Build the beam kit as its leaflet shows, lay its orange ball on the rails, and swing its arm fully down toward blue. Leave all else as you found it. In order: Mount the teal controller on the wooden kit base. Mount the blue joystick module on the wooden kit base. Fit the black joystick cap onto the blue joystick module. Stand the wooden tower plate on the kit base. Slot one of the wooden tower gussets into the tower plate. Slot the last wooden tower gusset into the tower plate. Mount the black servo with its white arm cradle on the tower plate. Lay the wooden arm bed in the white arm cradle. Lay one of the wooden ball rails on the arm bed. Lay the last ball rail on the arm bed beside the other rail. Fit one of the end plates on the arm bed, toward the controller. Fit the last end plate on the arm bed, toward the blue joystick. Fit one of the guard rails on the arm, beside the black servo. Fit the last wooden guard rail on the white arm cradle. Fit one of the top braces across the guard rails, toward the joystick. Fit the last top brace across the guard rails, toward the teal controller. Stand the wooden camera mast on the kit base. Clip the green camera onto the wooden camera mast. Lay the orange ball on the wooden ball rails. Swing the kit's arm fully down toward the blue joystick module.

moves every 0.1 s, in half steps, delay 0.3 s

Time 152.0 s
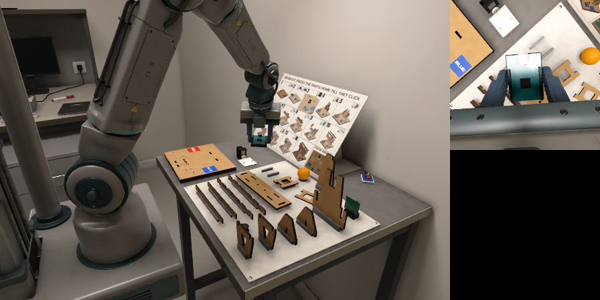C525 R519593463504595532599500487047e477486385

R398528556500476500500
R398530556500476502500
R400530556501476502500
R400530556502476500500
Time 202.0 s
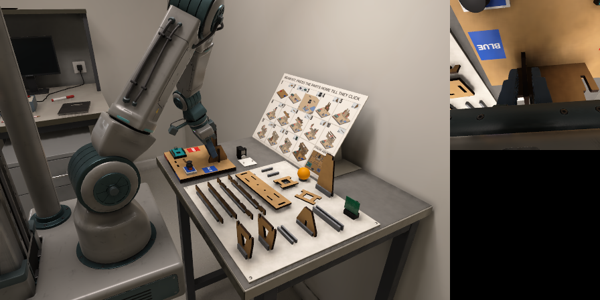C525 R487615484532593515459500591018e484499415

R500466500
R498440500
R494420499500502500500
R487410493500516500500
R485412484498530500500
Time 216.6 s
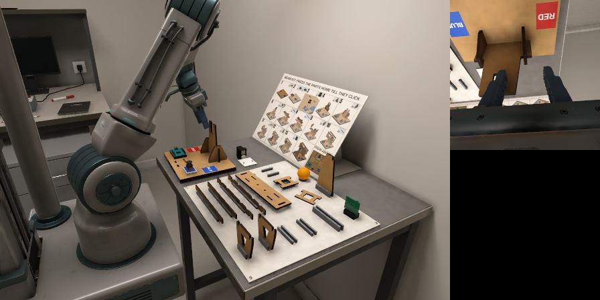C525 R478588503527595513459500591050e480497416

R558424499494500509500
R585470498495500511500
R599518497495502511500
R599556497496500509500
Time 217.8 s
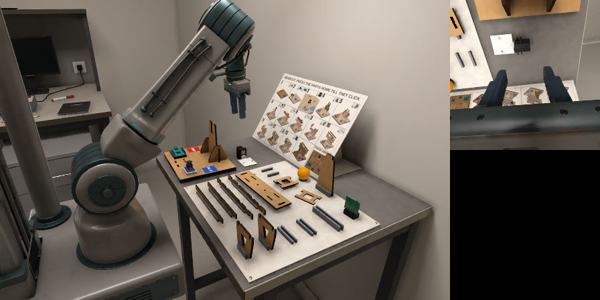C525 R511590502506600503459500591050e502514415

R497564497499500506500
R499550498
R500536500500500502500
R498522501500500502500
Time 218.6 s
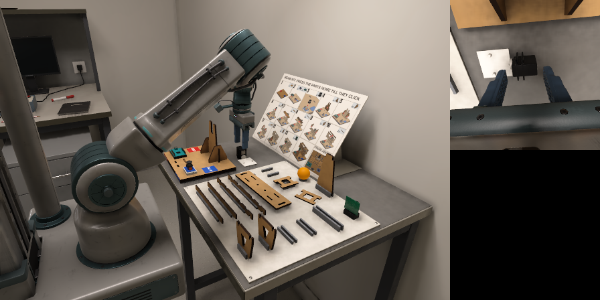C525 R512614502500600500459499591050e508524419

R500508500
R500518500
R500526498
R500526498500500498500
R500522500
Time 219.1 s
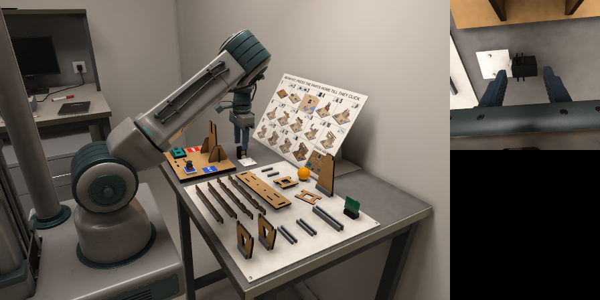C525 R512615502500600501459499591050e508525419

R498514500
R500508500
hold
hold
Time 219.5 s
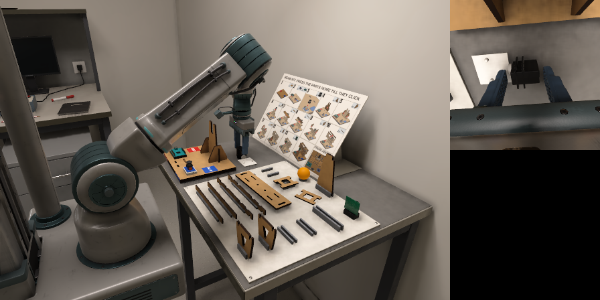C525 R512620502501600501459500591050e509527420

hold
R500500500500498500460
R500500500500498500460
R500500500500500500460
R500498500500502500490
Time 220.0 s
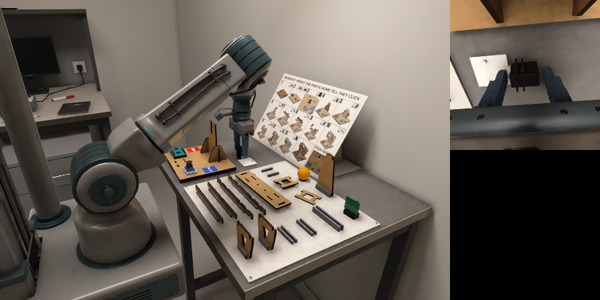C525 R512621501501600501459500591050e509527421

R500498500500500500490
R500500500500500500490
R500492498500504500500
R500476498500512500500
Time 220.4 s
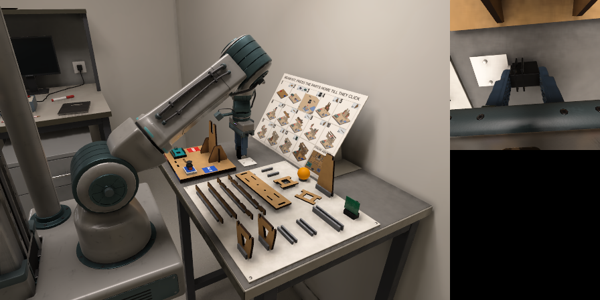C525 R512621502501600501459500591037e509527421

R500454498500526500500
R498436500500542500500
R498424500500552500500e476460490
R500420500500558500500e474460490
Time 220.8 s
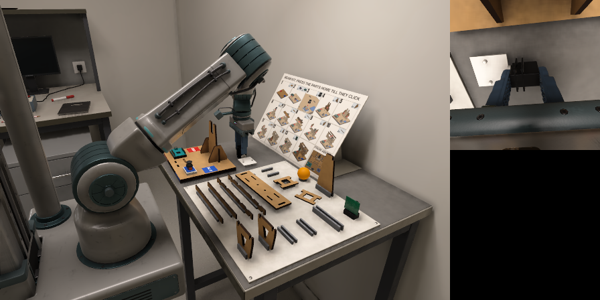C525 R512618501501600501463500593037e507524420

R500418498500558500500e474462490
R498418500500558502500e469460493
R494418499500558502500e467460492
R490420498498558500500e465460494
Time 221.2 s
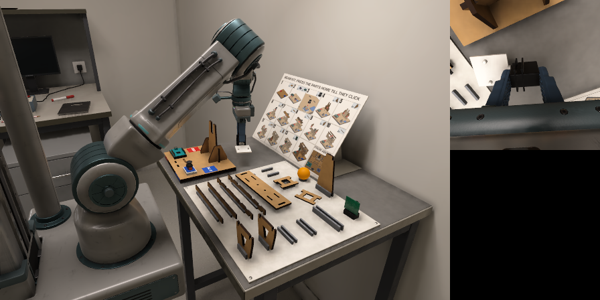C525 R512603501501600501499499600037e502516417

R481424495498558500500
R467428492500558500500
R453444489500560500500
R438462485500560500500
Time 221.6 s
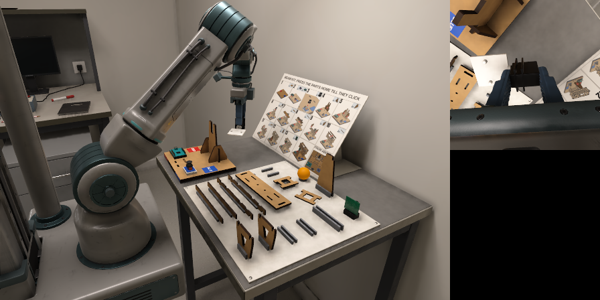C525 R511589501500600500534499594037e497510416

R428482485500556502500
R428494485500552502500
R440504486500546500500
R455514489498538500500
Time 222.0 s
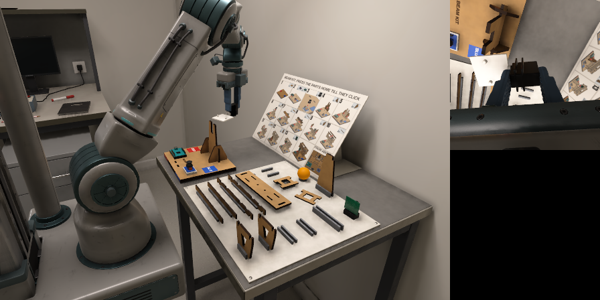C525 R500577499500600501573499569037e486499413

R473520494498526500500
R488522497500512502500
R498518500
hold
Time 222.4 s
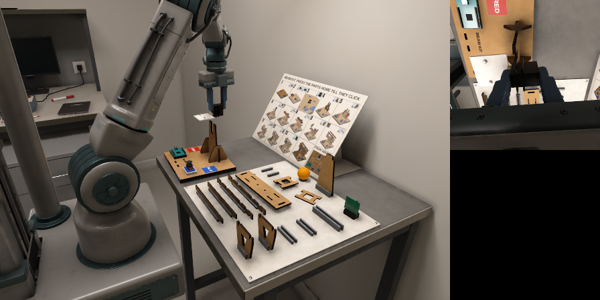C525 R489578496500600500590500544037e479495413

hold
hold
hold
hold
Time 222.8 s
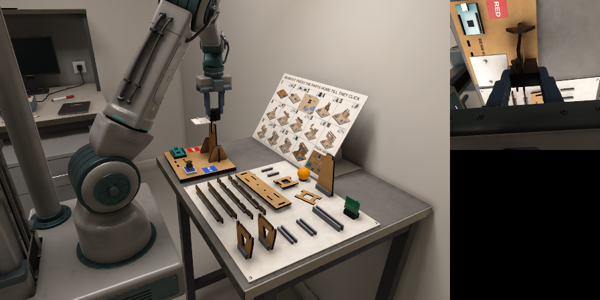C525 R488581496500600500591500541037e480495413

R498504500
R498506500502500500500
R498506500
R500502500
R500504500
R500506500
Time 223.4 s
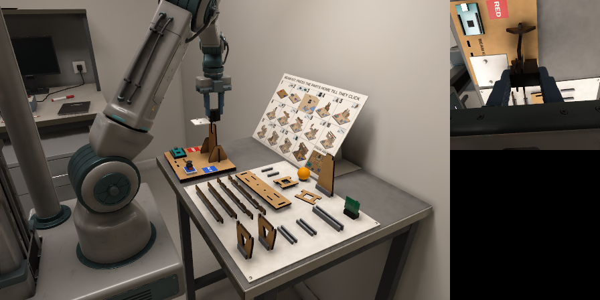C525 R488582496499600501591500541037e480495413

R500506500
R500506498
hold
R502502499
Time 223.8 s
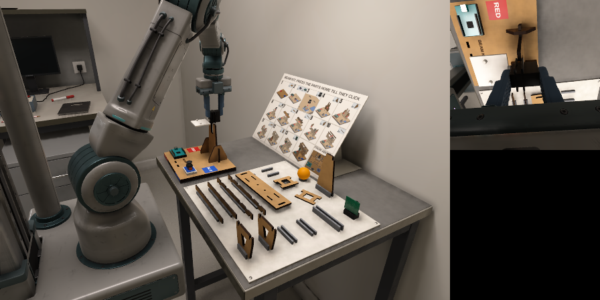C525 R488583496499600501591500541037e480496413

hold
R500500502
R498500501
hold
R496498499
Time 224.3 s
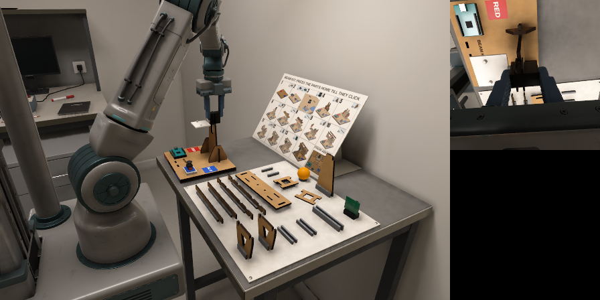C525 R488584496499600501591500541037e481496413

R499500498
R500500498
R502500499
R502504500
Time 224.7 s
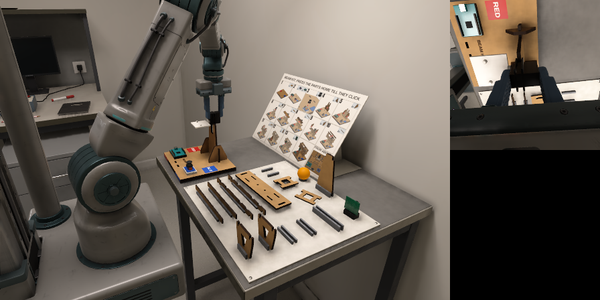C525 R488584496500600501591500541037e480496413

R500508500
R500512500
R500512500
R500510500
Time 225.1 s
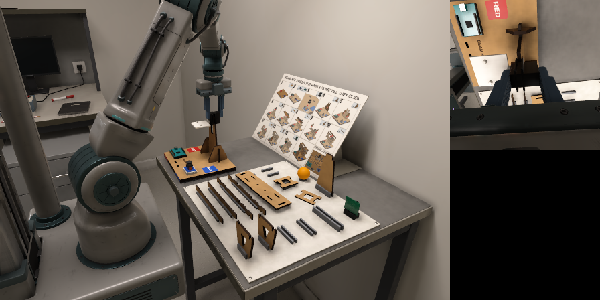C525 R488585496499600501591500541037e481496413

R500510500
R500510500
R500512500
R500512500
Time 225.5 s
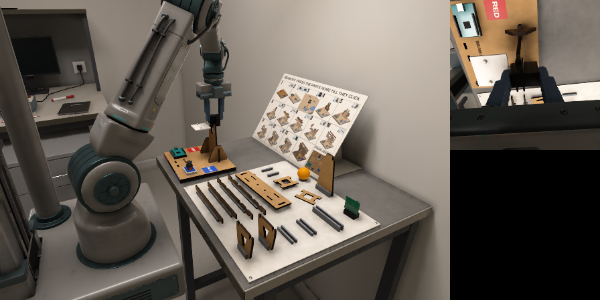C525 R488587496499600501591500541037e481497414

R500512500
R500512500
R500512500
R500512500
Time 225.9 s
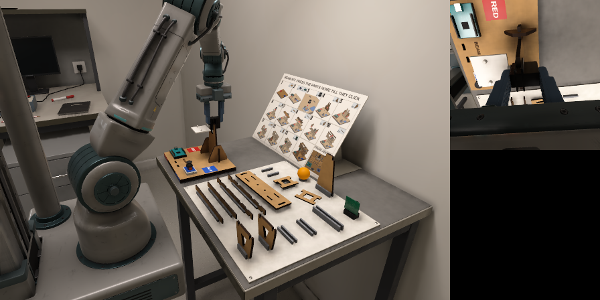C525 R488589496499600501591500541037e482497415

R500510500
R500510500
R500510500
R500512500
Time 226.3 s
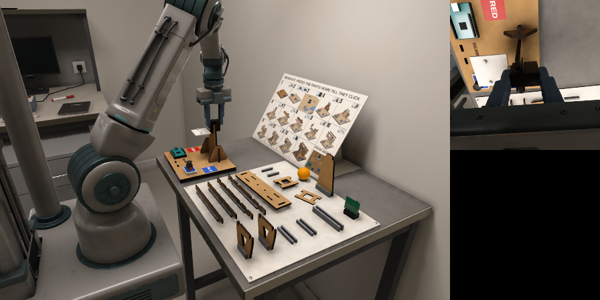C525 R488592496499600501591500541037e482498415

R500514500
R500518500
R500522500
hold
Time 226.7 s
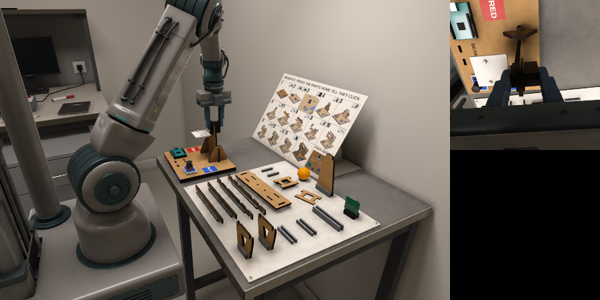C525 R488593496500600501591500541037e482498416

hold
R500516500
R500510500
R500506500
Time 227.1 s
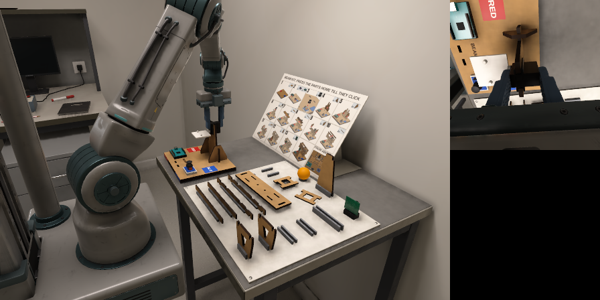C525 R488593496500600501591500541037e482499416

R500502500
R500500500
hold
hold
R500500500500500500529
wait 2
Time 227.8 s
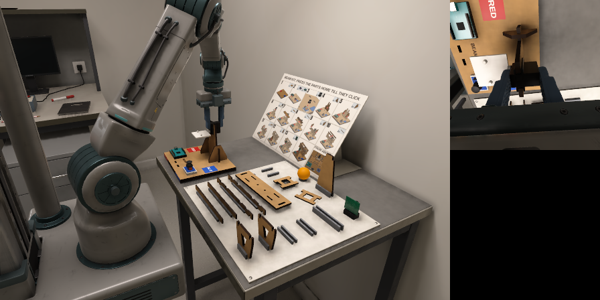C525 R488593496500600501591500541037e482498416

hold
R500494500
R500480500
R504470493e500492484
R517478473
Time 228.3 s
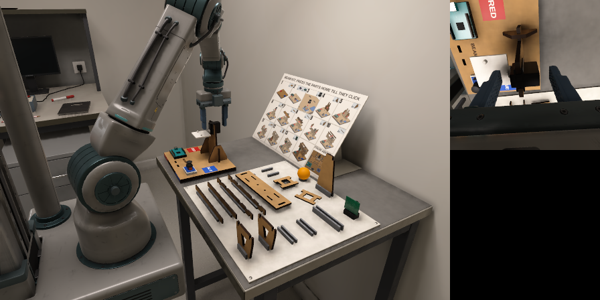C525 R488593496500600501591500541066e482498416

R532498450500498500500
R548522429500496500500
R555540416500494500500
R559550409
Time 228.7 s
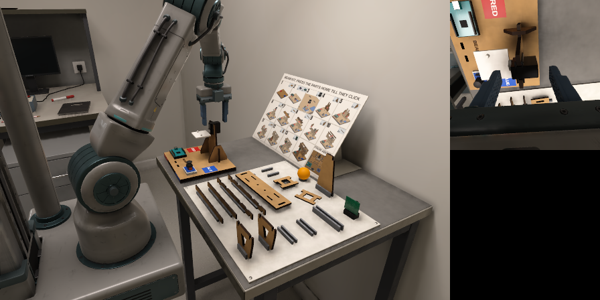C525 R490589493500600501591500541066e482496411

R561550410500494500500
R561550410
R558548411498496500500
R555546415498496500500
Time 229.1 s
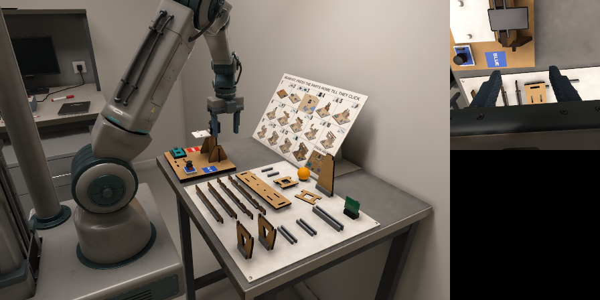C525 R501597477500600501590500544066e485494401

R552542422500496500500
R545538431500496500500
R539534441500496498500
R532530452
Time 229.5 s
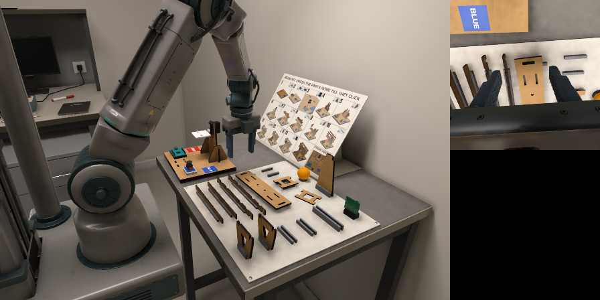C525 R513607459500600501588500547066e489494393

R523526464
R513524480500498500500
R506522491e517512498
R500514498e513510499
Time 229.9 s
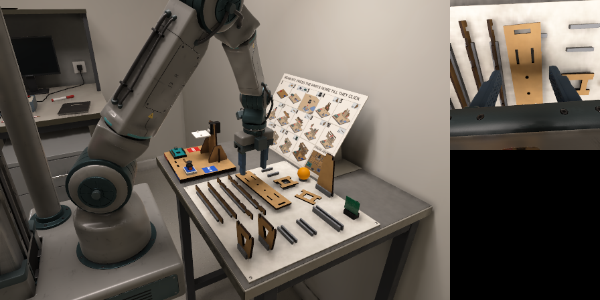C525 R520613448501600501587499549066e492495389

hold
hold
hold
R502508500
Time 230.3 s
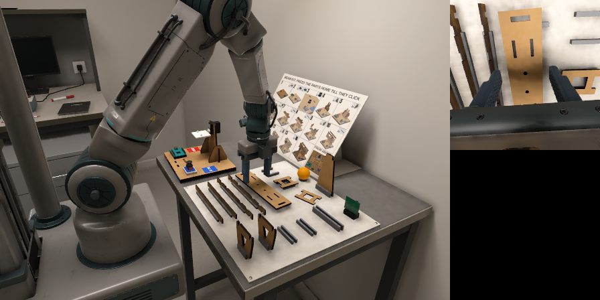C525 R521617446501600501587499550066e494497388

R502516500
R500522500
R500522500
R500518500
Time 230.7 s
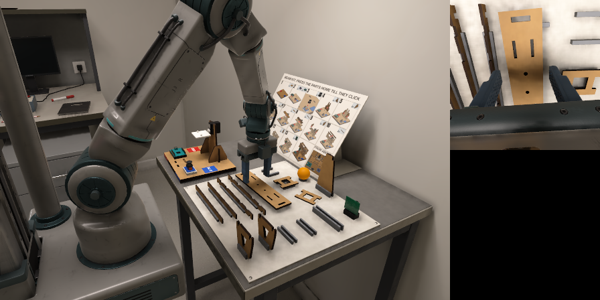C525 R521618446501600501587499550066e495498389

R500512500
R500506500
hold
hold
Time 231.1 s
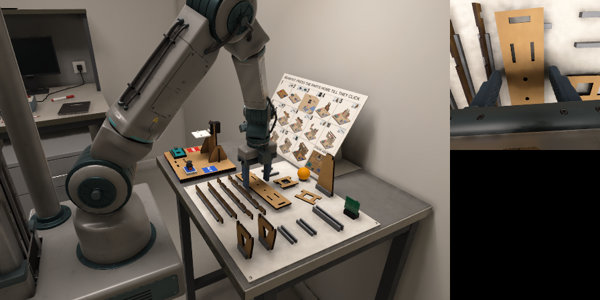C525 R522622446501600501587499550066e497499391

hold
R500500500500500500460
R500500500500500500460
R500500500500500500460
R500500500500500500490
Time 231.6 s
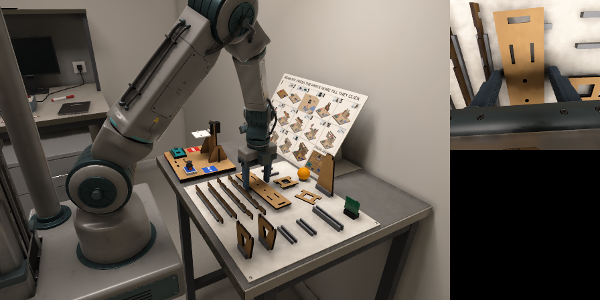C525 R522622446501600501587499550065e497499391

R500500500500500500490
R500500500500500500490
R498490500
R498474500
R495450503500502500500
R492428508
R481412518500504502500
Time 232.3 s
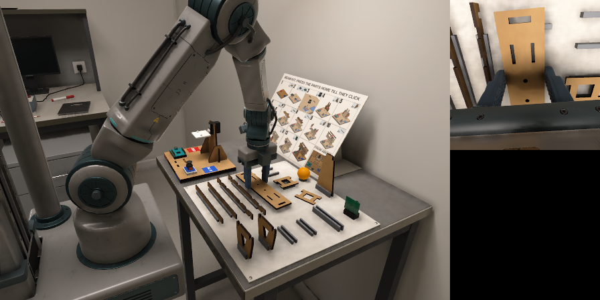C525 R521621446501600501587499550053e496498390

R468402531
R454404547
R440416562500502500500
R434428571500504500500
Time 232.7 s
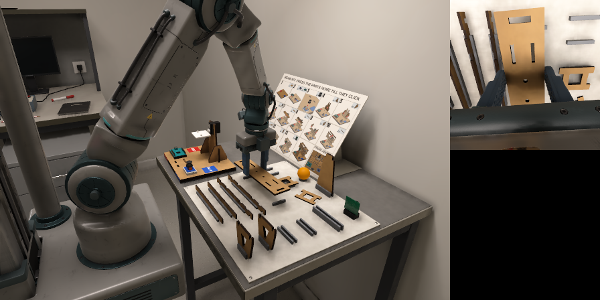C525 R519606449500600501588499548053e487491387

R429436575
R426440577500504502500
R426442577
R426442577500504500500
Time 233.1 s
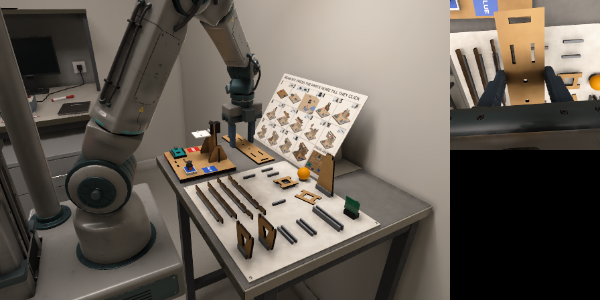C525 R507590461501600501588499547053e477487391

R426442577
R424448578500504500500
R423460580e504516550
R429490575
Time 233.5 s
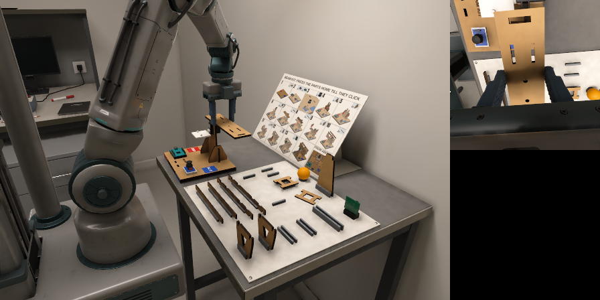C525 R492578477500600500590500544053e473487398

R440532562500502500500
R459564542500504500500
R478576522
R492570508502502500500
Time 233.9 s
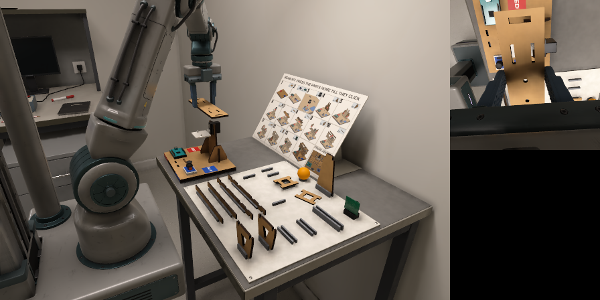C525 R477573492500600500590500543053e474491409

R498560501
R500546500
R500534498
R500520500
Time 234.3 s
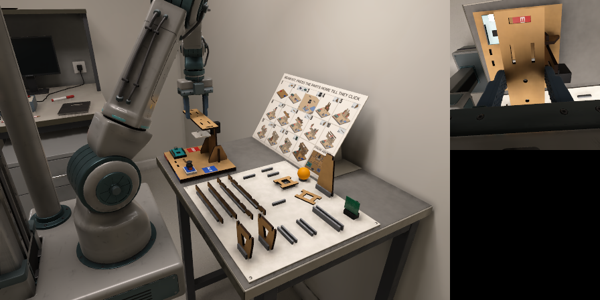C525 R473587496500600500591500541053e477495415

hold
hold
hold
R498504500
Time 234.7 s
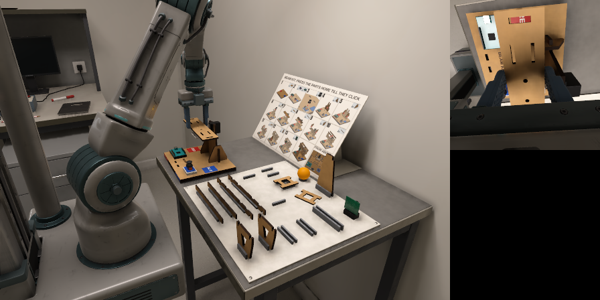C525 R473593496500600501591500541053e478496417

R498508500501500502500
R498510500
R500510498
R500512500
